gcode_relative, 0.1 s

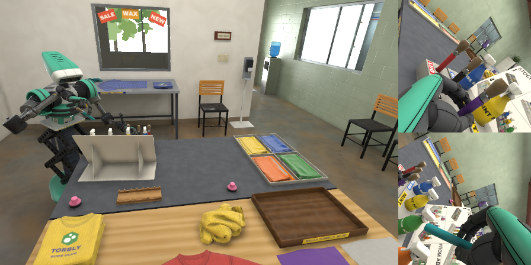R 555 -239 286, 54 -32 -78, 81 43 39, 11, tips 15 34 124, 23 61 125, 7 59 125, -10 42 56, -22 42 51. L 707 -41 87, 46 -88 -10, -89 -46 0, 10, tips 15 -35 124, 23 -60 125, 6 -61 125, -10 -43 56, -22 -41 51. Base. Camera 1743 -1217 806, -35 84 -41, 91 40 4

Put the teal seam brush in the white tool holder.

T1 G91 G1 X0.0 Y0.0 Z0.0 A0.0 B0.0 C0.0 S0.0
T2 G91 G1 X0.1 Y-0.1 Z-0.6 A0.0 B0.0 C0.0 S0.0
